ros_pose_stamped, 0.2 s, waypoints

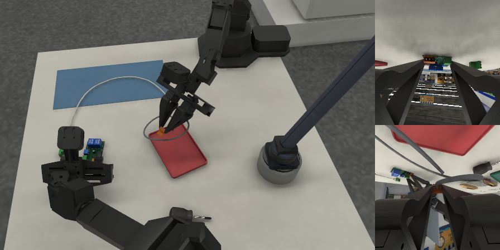R 273 -57 106, 56 55 -62, -70 71 -1, 14. L 462 -32 21, -4 -80 -60, 100 -5 0, 42. Camera 251 448 735, -4 -63 -78, -100 5 1
right_pose: {position: {x: 0.2732, y: -0.0567, z: 0.1057}, orientation: {x: -0.343, y: 0.831, z: 0.163, w: 0.406}}
right_gripper: {position: 0.0141}
left_pose: {position: {x: 0.4624, y: -0.0319, z: 0.0205}, orientation: {x: 0.650, y: 0.616, z: -0.322, w: 0.307}}
left_gripper: {position: 0.0419}

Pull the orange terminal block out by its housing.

right_pose: {position: {x: 0.2725, y: -0.0565, z: 0.1056}, orientation: {x: -0.341, y: 0.831, z: 0.166, w: 0.407}}
right_gripper: {position: 0.0041}
left_pose: {position: {x: 0.4620, y: -0.0313, z: 0.0158}, orientation: {x: 0.650, y: 0.617, z: -0.322, w: 0.305}}
left_gripper: {position: 0.0569}
